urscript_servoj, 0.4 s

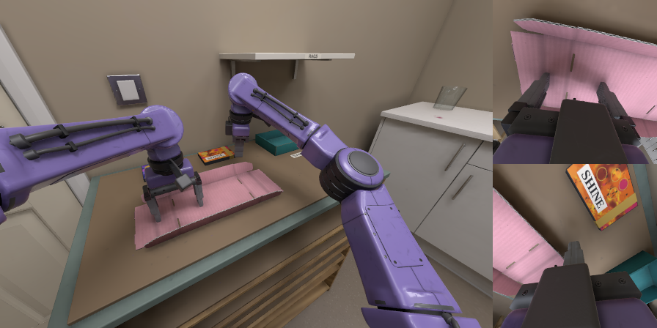R joints 115 26 87 50 -35 -128 0, 639 -232 65, 16 1 -99, 93 -33 14, 0. L joints 152 -11 33 72 21 -94 69, 499 -13 23, 1 0 -100, 9 -100 0, 94. Torso joints 494. Base. Camera 129 -36 353, 78 -34 -52, -40 -91 0
servoj([2.0106, 0.4532, 1.5246, 0.8799, -0.6079, -2.2388, 0.0018]) # right
rq_move(255) # right
servoj([2.6477, -0.1841, 0.5777, 1.2552, 0.3627, -1.6416, 1.1987]) # left
rq_move(1) # left
set_torso([0.494])
set_base([0.000, 0.000, 0.0000])

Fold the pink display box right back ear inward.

servoj([2.0319, 0.6484, 1.4563, 1.2336, -0.5591, -2.1876, 0.2514]) # right
rq_move(254) # right
servoj([2.6335, -0.1906, 0.5700, 1.2693, 0.3519, -1.6103, 1.1940]) # left
rq_move(0) # left
set_base([0.000, 0.000, 0.0001])
